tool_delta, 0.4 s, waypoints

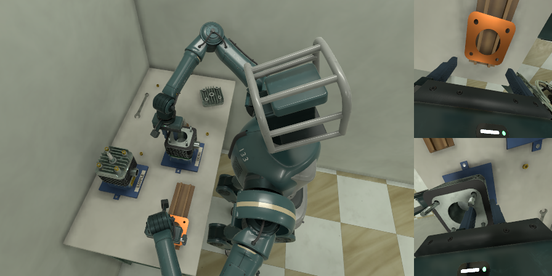R -141 872 571, 1 100 0, -98 1 21, 31. L -130 947 182, 0 100 0, 98 0 -20, 110. Base. Camera 1016, 1 84 54, 100 -1 0

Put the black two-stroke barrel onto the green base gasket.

R501500511502500500487 L500500500 B500500500
